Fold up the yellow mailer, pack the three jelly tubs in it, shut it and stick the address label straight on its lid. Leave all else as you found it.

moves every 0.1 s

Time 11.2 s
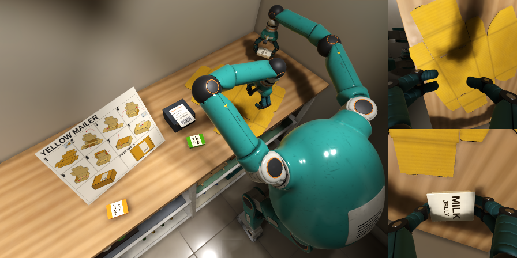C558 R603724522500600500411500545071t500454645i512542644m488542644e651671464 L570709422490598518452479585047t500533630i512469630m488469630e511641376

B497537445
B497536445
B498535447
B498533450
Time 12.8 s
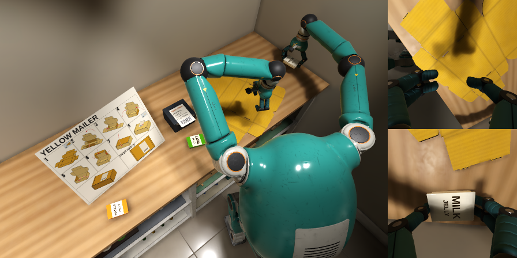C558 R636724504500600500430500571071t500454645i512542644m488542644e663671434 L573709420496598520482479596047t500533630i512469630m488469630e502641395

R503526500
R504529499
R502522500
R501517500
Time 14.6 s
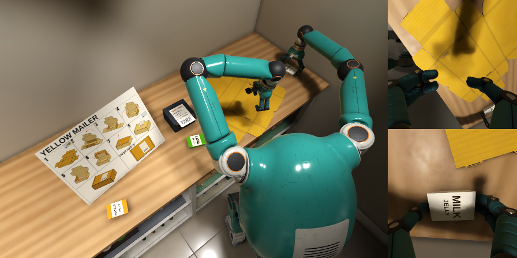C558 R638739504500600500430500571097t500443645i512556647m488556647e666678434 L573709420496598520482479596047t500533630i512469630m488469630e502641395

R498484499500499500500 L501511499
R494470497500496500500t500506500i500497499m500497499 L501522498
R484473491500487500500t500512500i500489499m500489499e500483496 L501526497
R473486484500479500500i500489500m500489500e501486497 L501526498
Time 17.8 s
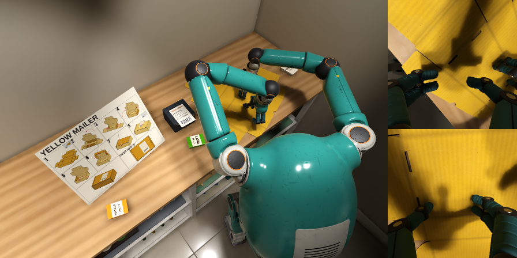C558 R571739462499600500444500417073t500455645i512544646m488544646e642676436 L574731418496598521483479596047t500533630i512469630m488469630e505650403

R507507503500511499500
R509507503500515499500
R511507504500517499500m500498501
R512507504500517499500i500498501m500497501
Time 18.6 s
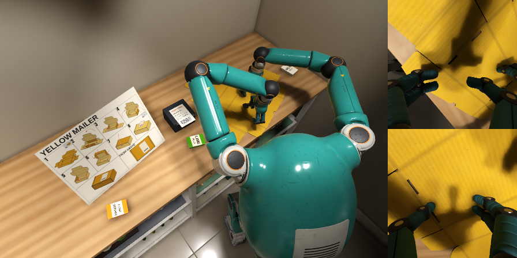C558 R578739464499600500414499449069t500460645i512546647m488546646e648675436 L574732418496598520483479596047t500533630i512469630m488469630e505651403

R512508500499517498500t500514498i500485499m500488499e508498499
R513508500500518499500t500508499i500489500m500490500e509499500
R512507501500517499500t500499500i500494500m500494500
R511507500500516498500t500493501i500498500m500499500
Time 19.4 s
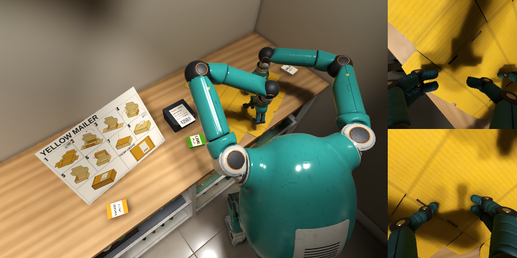C558 R583739463499600500402499481062t500464645i512543647m488543647e653673436 L574731418496598521483479596047t500533630i512469630m488469630e505650403

Rm500501500
Ri500501500
Rt500494500m500501500
hold
hold
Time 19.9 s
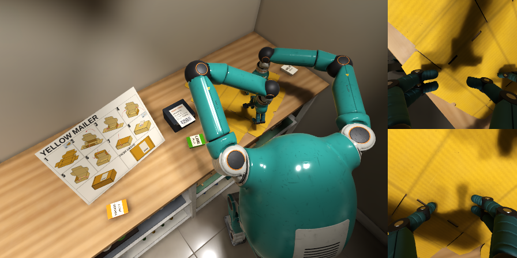C558 R583739463499600500402499481068t500459645i512543646m488544646e653673436 L574731418496598521483479596047t500533630i512469630m488469630e505650403

Rt500496501m500501501 L500501502
hold
hold
hold
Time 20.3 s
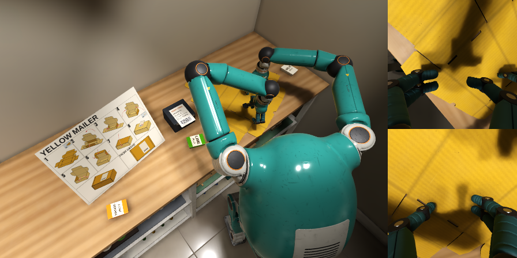C558 R583739463499600500402499481068t500459645i512543646m488544646e653673436 L574732418496598521483479596047t500533630i512469630m488469630e505651403

R502499502500501499500t500506496i500494500m500496500 L496501483493500498500t500504505i500495506m500495506
R502491504t500517494i500486499m500487499 L491502464485500496500e481503493
R498487511502500501500t500528490i500477497m500477497 L489503457482500495500e477505492
R494488520504500504500t500525490i500479495m500478497 L489502456482500495500e478509493
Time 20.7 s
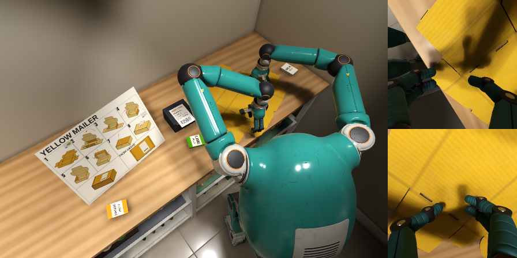C558 R583735467498600502402498482032t500479638i512527645m488529645e653672436 L570733403502600500482500598056t500537635i512464636m488464636e499652401

R494493523504500505500t500487499i500507494m500505494 L491502464485501496500e481508494
R497498514t500480499i500514494m500512494 Le490505497
Ri500514494m500513494 L499501496498500499500t500501500
Rt500497500i500504500m500504500
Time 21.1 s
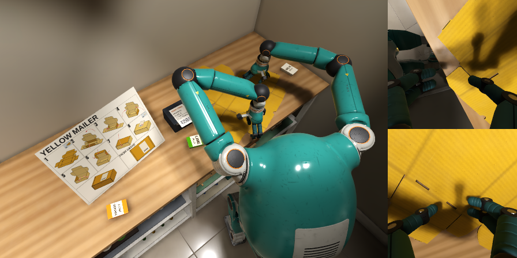C558 R581734472494600504402495482054t500464636i512535638m488535638e652672436 L569733396505599491483510598056t500537635i512464636m488464636e494654399

Rt500494504i500503500m500503500
Rt500499500i500501500m500501500
R499500504501500501500t500505501i500493497m500493497 L499500496498500500500
R497500516503499503500t500499499i500500498m500500497 L497501484494500498500
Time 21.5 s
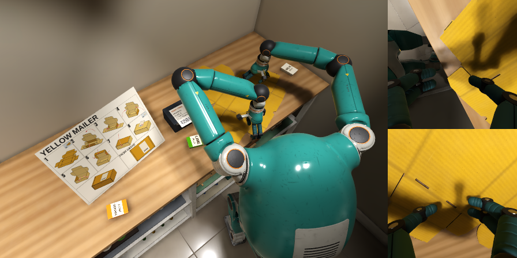C558 R581734473493600506402494481051t500466638i512534637m488534638e652672436 L568733394506599488483512598057t500538635i512464636m488464636e493654399

R494500528504499506500t500498498m500501498 L495505476490500497500
R491499536506499508500t500497497 L495514478491500497500
R490499541507499509500t500499498 L496520485494500498500
R490499543507499509500 L498520493
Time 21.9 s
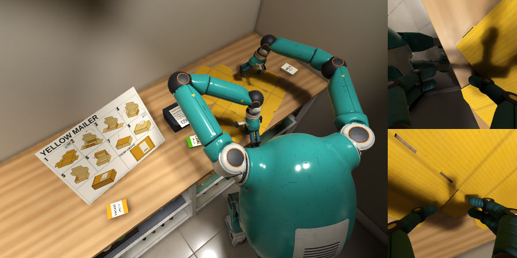C558 R577733489481597513404484479056t500463635i512536637m488536636e649676436 L567739385510597478484524596057t500538635i512464636m488464636e490660399

R491502539507499509500e487509502 L499515498499500500500
R494512527505500506500 L500508500
R497519514503500503500
R498520505 Lt500501502
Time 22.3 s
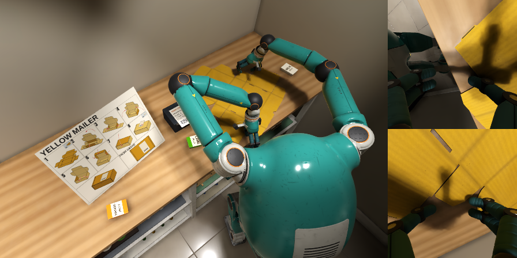C558 R574738499474595519405479477057t500463635i512536637m488536636e644681437 L567742386509597478484523596055t500536634i512464636m488464636e490662400

R499514501 Lt500502502
R500507500
Lt500502502
hold
Rt500497502
R500505498 L499502501t500502503
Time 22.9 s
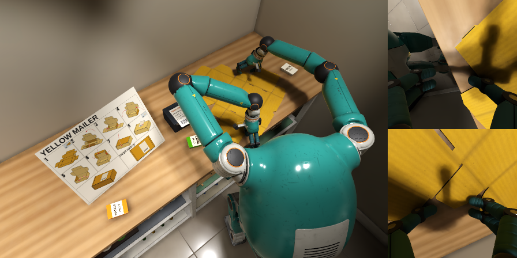C558 R574740500475595520405479477055t500464634i512536637m488536636e644683437 L567741386509597478484523596056t500537634i512464636m488464636e490662400

R504504494t500497503 L496502503t500503503
R510504491499500501500t500496503 L492502506
R515504492 L487502507
R519504494 L483502508t500506502
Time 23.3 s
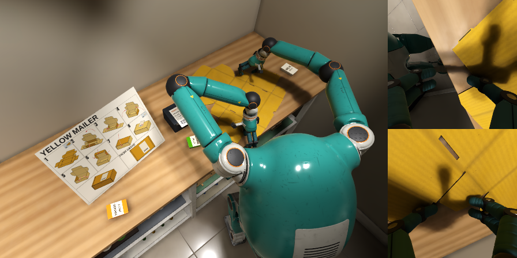C558 R578740497474594520405478477054t500465635i512536637m488536636e650682437 L564741387510597478484523596054t500534635i512464636m488464636e487663398

R523504494t500494502 L479502510t500507502
R527504492t500493503e529496496 L475502512e480501483
R529504490e531494495 L474502515t500508502
R530504488t500492502 L473502517
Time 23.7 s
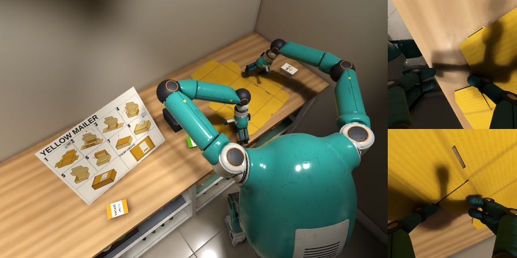C558 R588739494473594520405478477055t500465635i512536637m488536636e661680436 L554741392510597478484524596055t500536635i512464636m488464636e478663391

R530505486t500492502 L472502520
R530505485 L473502522
R529505483t500492502 L474502523t500507501
R527505481 L476502524
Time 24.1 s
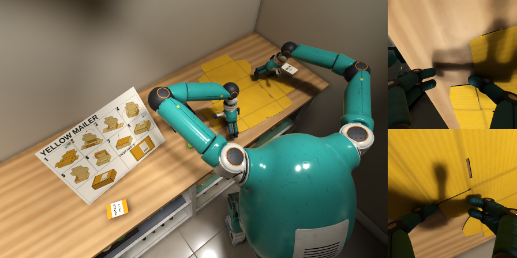C558 R599739488473594520405478477057t500463636i512536637m488536636e675679432 L543741400510597478484524596056t500537635i512464636m488464636e472665384

R524505481 L479502525
R521505481t500494501 L481502524t500505501e499500498
R518506482 L484502522
R515506484 L487502519
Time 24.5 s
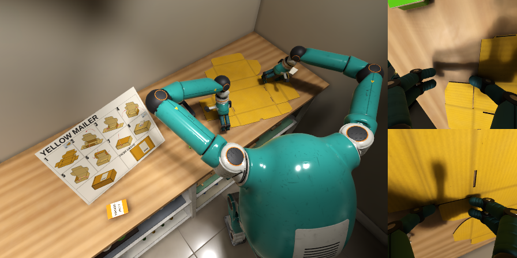C558 R608739481474594520405478476058t500461635i512536637m488536636e685677427 L536741410509597477484524596057t500538635i512464636m488464636e470665383

R512505487t500496501 L490502516t500504501
R509502490t500493505i500506508m500506508 L493499512t500498498i500505495m500505495
R504492496t500488510i500507510m500508510 L498488504t500495497i500501500m500501500
R498484500498501499500t500490510i500506508m500506508e495490501 L507480498502500501500t500490498i500506499m500506499
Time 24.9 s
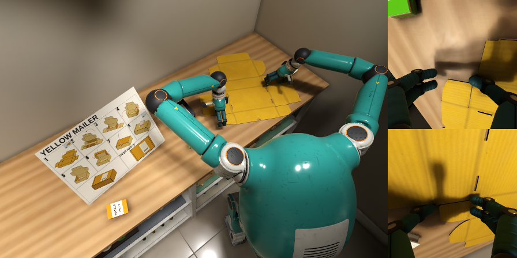C558 R611738478474595520405479477068t500457640i512542643m488542643e688676425 L533739414509597477484524596053t500537633i512467634m488467634e470665383

R488483497497501497500t500495507m500502504 L522483497507500502500t500484495i500510498m500510498
R478488491495501494500t500502502 L535491499510500503500t500503501i500499499m500499499
R470495486494501492500t500504500 L544497502513500504500t500504498i500497498m500497498
R467498484493501491500 L548500504515500504500t500503500i500499498m500499498e535486528
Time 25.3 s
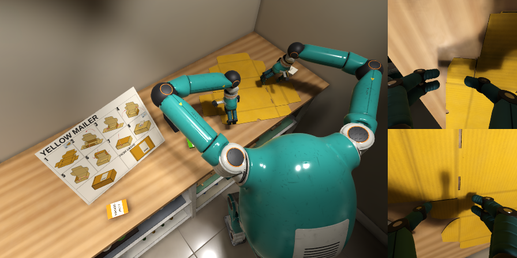C558 R603733474482597514403485479075t500453646i512544646m488544647e679673429 L546735414505599491483510598045t500531632i512469633m488469633e477661389

R466499482493501491500 L550502504515500504500t500501499i500500497m500500497e542485530
R465499482493501490500 L549502504515499504500t500501499i500500498m500500498e548486529
R465500482493501490500 L549501504515499504500
R470500484494501492500 L543502503513499503500i500499500m500499500
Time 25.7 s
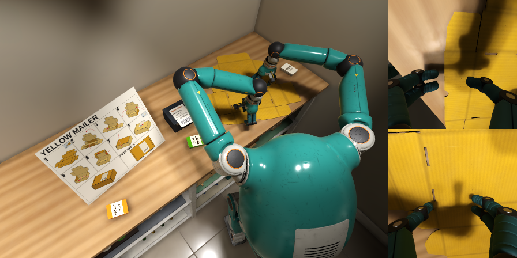C558 R588733466496600503402497482073t500455645i512544646m488544647e659671435 L567735417498599513483486598046t500532630i512469630m488469630e498655401

R483499491497500496500 L525501502508500502500
R495500498499500499500 L508500501
R500500500
hold
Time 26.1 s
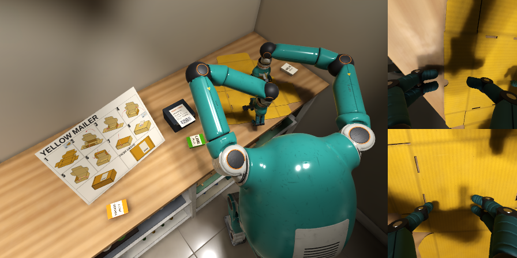C558 R584733464500600500402500482073t500455645i512544646m488544647e653671435 L574735418496598521483479596047t500533629i512469630m488469630e506654404

hold
hold
L499500499
hold
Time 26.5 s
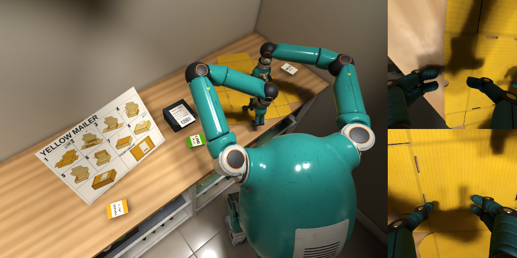C558 R584732464500600500402500482073t500455645i512544646m488544647e653671435 L574735417496598520483479596047t500533629i512469630m488469630e505654404

L500500499
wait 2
R499511501500499500500e497502501 L500507503500499500500
R499521501 L500513506
R500524501 L500515506
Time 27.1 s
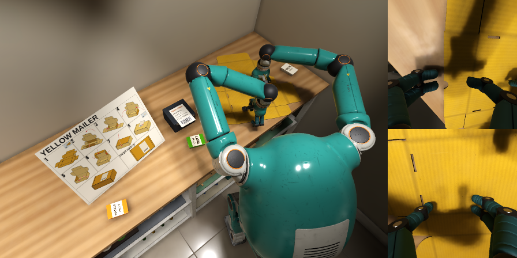C558 R584737464500600500402500481073t500455645i512544646m488544647e653673436 L574738418496598520482479596047t500533629i512469630m488469630e506655405

R500519501 L500514504
R501514501 L500512502
R501514501m500502501 L500511501
Ri500501501 L500507502
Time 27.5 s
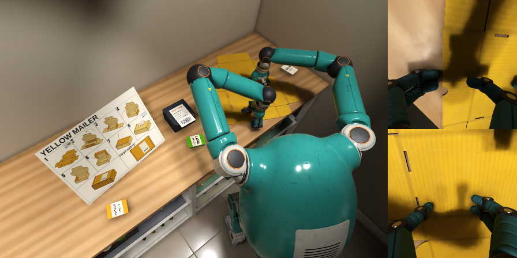C558 R583739464499600501402499481072t500454645i512543646m488543646e653674436 L574743419496598521482479596047t500533629i512469630m488469630e507659407

Rm500503501
R502514501t500501501i500502501 L499502502
Rm500504501 Li500499501m500499501
hold
R502517501i500502501m500504501 L497502507
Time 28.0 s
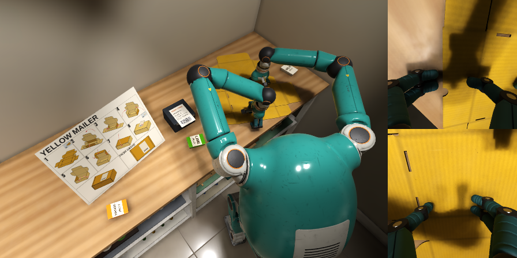C558 R583739464499600501402499481072t500454645i512543646m488543646e653674436 L574743419496598520482479596047t500533629i512469630m488469630e507659407

R501519501 L495501512
Rt500501501i500503502m500505501 L494502515i500499501m500499501
R502520501 L494501514
L495498513e497495497
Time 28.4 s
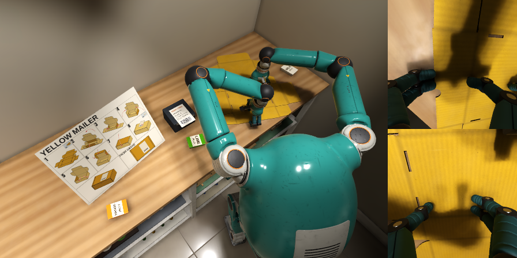C558 R583739464498600501402499481072t500455645i512544646m488543647e653674436 L572743423496598519482480596052t500533629i512464631m488464631e505660407

Rm500506501 L495494511
L496490510i500506499m500506499
L497486511i500508498m500508498
Ri500503501 L498483513i500510498m500510498
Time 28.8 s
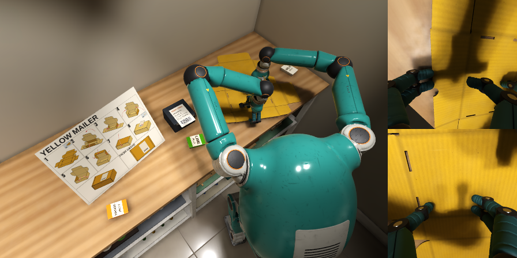C558 R583739464498600501402499482072t500455646i512544647m488544647e653674436 L571739424496598519483480596055t500533630i512461632m488461632e504657405

L498481516i500512498m500512498
L498481520i500513497m500513497
L499483518t500500501
L503488497i500500499m500500499
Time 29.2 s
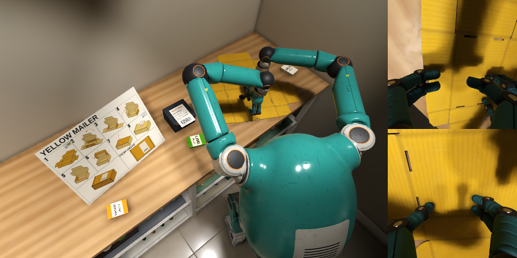C558 R583739465498600501402499483072t500455646i512544647m488544647e653674436 L571731430496598520482479596043t500533630i512473630m488473630e503654403

L506492480501500500500i500496501m500497501
L506504476503500500500t500500499m500496501
Rt500499500 L503517480504500501500t500500499
L501526484506500501500e512501505
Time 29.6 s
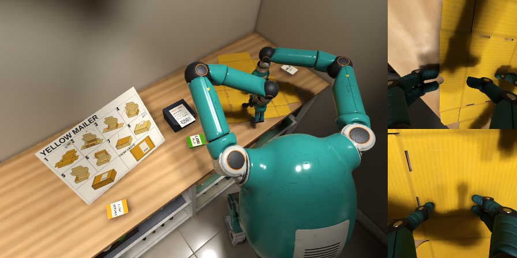C558 R583739465498600501402499482073t500455645i512544647m488544647e653674436 L573734420495597525482474595047t500533629i512469631m488469630e505652404

L501527488506500501500e514504507
L501518493504500501500
Rt500499501m500505500
hold
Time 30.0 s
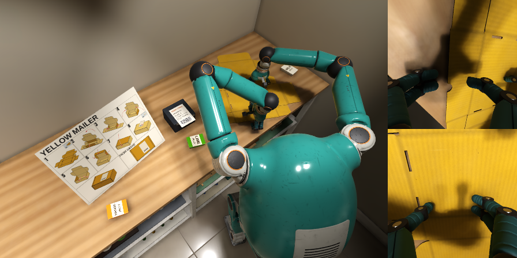C558 R583739465498600501402498483073t500455645i512544646m488544647e653674436 L574740417494595531483469593047t500533629i512469631m488469630e509654406

hold
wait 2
L499501504
L499502504
hold
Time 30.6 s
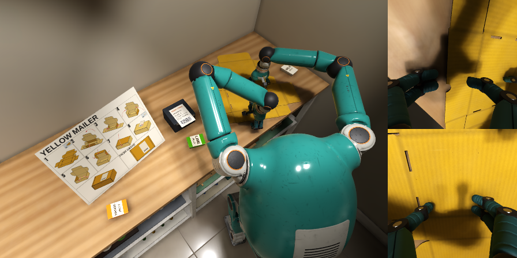C558 R583739465498600501402499482073t500455645i512545646m488544646e653674436 L573740417494595531483469593047t500533629i512469631m488469630e509654406

Rt500499502 L500501502
hold
hold
R502520499 L499504504497500499500
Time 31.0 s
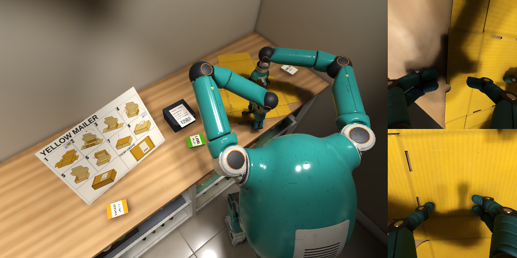C558 R583738464499600501402499482073t500455646i512544646m488545646e653674436 L573740417494595531483469593047t500533629i512469631m488469630e509654406

Rt500498501m500503501 L498507507494501499500
L497509509493501499500
Rt500497500i500502501 L498509510494501499500
Rt500503499i500497500m500497500 L497506511496501499500
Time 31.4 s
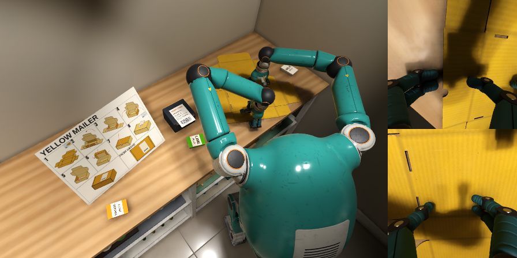C558 R583738464499600501402499482073t500455646i512544646m488545647e653674436 L573743420496597522483477596047t500533629i512469630m488469630e506658406

Rt500509499i500492500m500492500 L496503513
Rt500512499i500491500m500490500 L495502514499500500500
Rt500510500i500493500m500492500 L495502514
Rt500508500i500495500m500494500 L495499514
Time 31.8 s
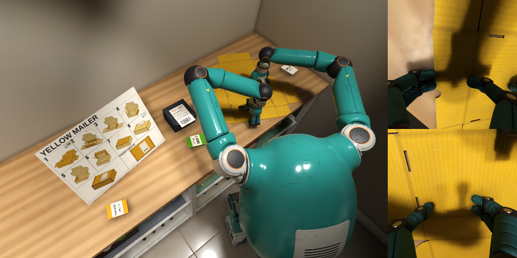C558 R583739464498600502402499482072t500454645i512543646m488544646e653674436 L571743423497598519484480597052t500533629i512464631m488464631e504659406

Rt500506500i500497500m500496500 L496495511i500505500m500505500
Rt500504501i500498501m500498501 L498490510i500507499m500507499
Rt500503500i500499501m500499501 L498486511i500509499m500509499
Ri500500501 L498484514i500510498m500511498e498490495
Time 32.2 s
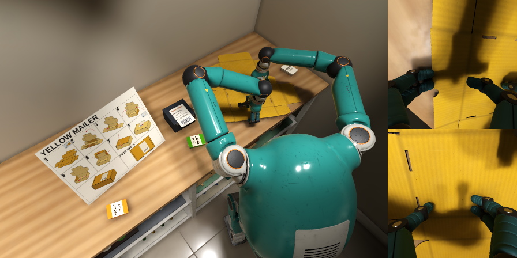C558 R583739465499600502402499483071t500455645i512543646m488543646e653674436 L570739425496598519484480597054t500533629i512461632m488461632e503657405

Rt500502501m500500501 L498483517i500512498m500512498e497488494
L498483519i500513497m500514497e498491495
Rt500501501i500501501 L499483520i500515496m500515496
L502487507t500500501i500516496m500517496
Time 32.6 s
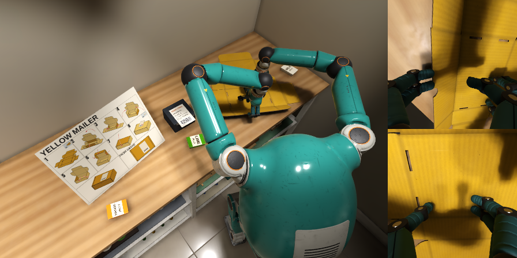C558 R583739465499600502402499482071t500455645i512543645m488543646e653675436 L570732429496598519485481597052t500533629i512464631m488463631e502653403

L506492490502499500500i500515497m500515497
L507503480503500500500i500510497m500510497
L504514479505500501500i500501500m500501500
L502524483506500501500t500500499i500493502m500493502
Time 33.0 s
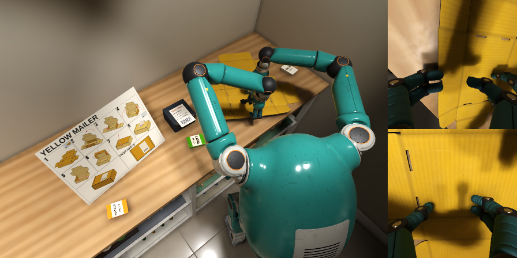C558 R583739465499600502402499482072t500454645i512543646m488543646e653674436 L572732423496597524484476596038t500533630i512478628m488477628e504652403

L501528486507500501500i500491502m500491502
L500520491i500493502m500493502
L500509497
hold
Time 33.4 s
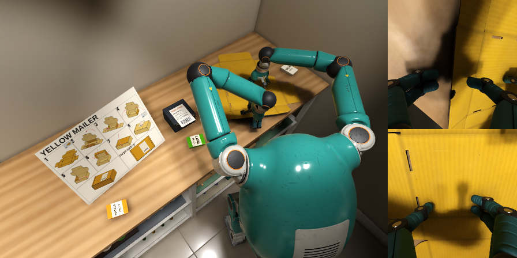C558 R583739465499600502402499482072t500454645i512543646m488543646e653674436 L572740418495595530485469594047t500533629i512469631m488469631e507654405

Rm500501501 L500501502500500500500i500499500
hold
hold
L496503507500501500500
L491506514500502500500e492501497
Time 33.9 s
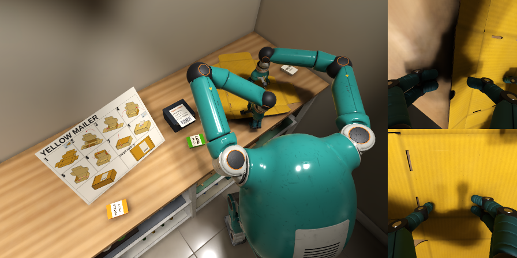C558 R583739465499600502402499482072t500455645i512543646m488543646e653674436 L572741419495595531485469594047t500533629i512468631m488468631e506655405

L491503518e491502497
L494497518e492500497
L492494517
L488490516501500500500
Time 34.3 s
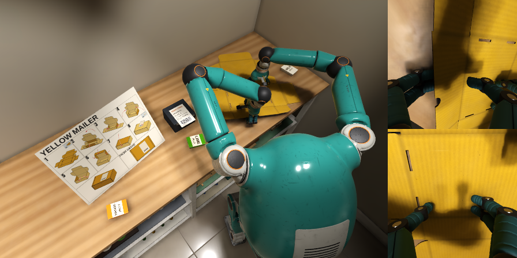C558 R583739465499600502402499482072t500455645i512543646m488543646e653674436 L568740426496595531486469594048t500533629i512468631m488468631e502655403

L483486517499500500500
L479481520496500499500m500501499
L478482524492500499500
L479486529489500499500i500503499
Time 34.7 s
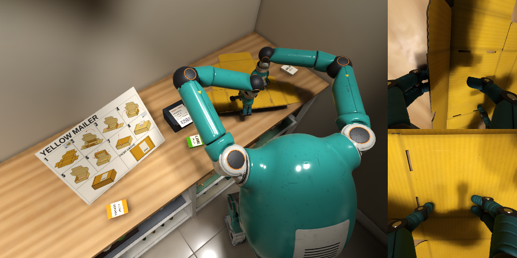C558 R583739465499600502402499482072t500455645i512543646m488543646e653674436 L560733433496597525486474596050t500533629i512465631m488465631e494654399

L482493533488500498500i500504499m500504499
L485501535490500498500m500505498e501510505
L488507532494500499500i500505498e505509507
L491511527497501500500i500506498m500505498
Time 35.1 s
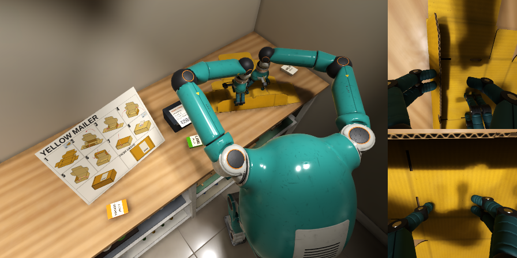C558 R583739465499600502402499482072t500455645i512543646m488543646e653674436 L554732445499599511485489598050t500533629i512466631m488466631e493658400

L495510518m500505499
L497506508m500505499
L490500494499500500500m500504500
L480496482498500500500i500505500
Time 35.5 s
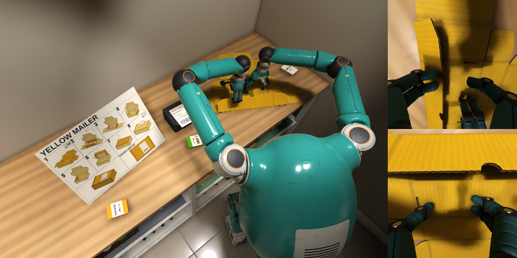C558 R583739465499600502402499482072t500455645i512543646m488543646e653674436 L552734449499599510486490599047t500533629i512468630m488469630e492659400

L474498474497500500500
L474502472497500500500m500501501
L476508472496500499500i500501501
L478513474496500499500i500499501m500500501
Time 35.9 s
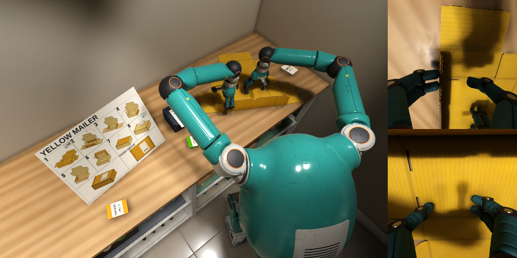C558 R583739465499600502402499482072t500455645i512543646m488543646e653674436 L540734436500600506486494599045t500533629i512472630m488471630e481659391

L480517480495500500500i500497500m500499500
L482519487495500500500i500497500m500498500e489505491
L488514494
Lm500498500
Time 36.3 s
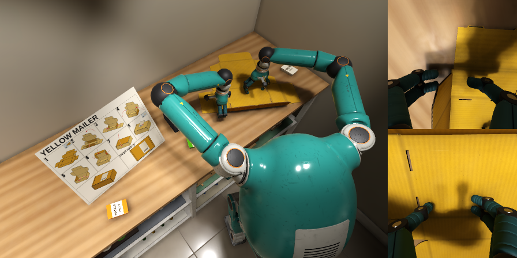C558 R583739465499600502402499482072t500455645i512543646m488543646e653674436 L533740429500600500486500599047t500533629i512469630m488469631e475661386

hold
L500501501
L500501502
L496499512
